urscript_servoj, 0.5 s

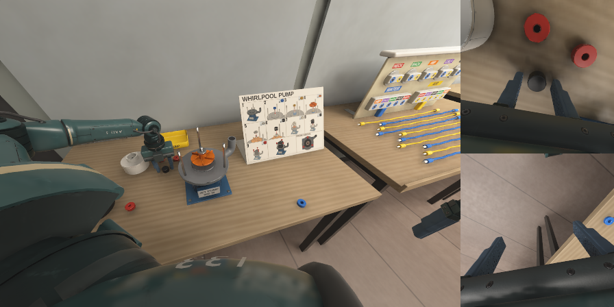R joints -27 133 25 119 -60 65 -138, 383 -279 206, 0 0 -100, 0 100 0, 110. L joints 78 85 -98 95 -93 70 58, 372 509 20, 0 1 -100, 74 -67 -1, 46. Torso joints 331. Base. Head 29 41. Camera 103 40 507, 66 36 -66, 48 -88 0
servoj([-0.4774, 2.3155, 0.4346, 2.0807, -1.0447, 1.1399, -2.4087]) # right
rq_move(0) # right
servoj([1.3538, 1.4922, -1.7141, 1.6570, -1.6294, 1.2169, 1.0182]) # left
rq_move(149) # left
set_torso([0.331])
set_base([0.000, 0.000, 0.0000])
set_head([0.4984, 0.7204])

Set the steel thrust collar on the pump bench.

servoj([1.4886, 1.5190, -1.5359, 1.8225, -1.5916, 1.5296, 0.8151]) # left
